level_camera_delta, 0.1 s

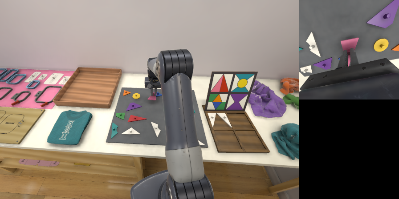R 27 620 636, 0 100 1, -100 0 2, 10. Base. Camera 690, 0 73 69, 100 0 0

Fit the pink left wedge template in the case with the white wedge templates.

R537500466500500500490 B500500500
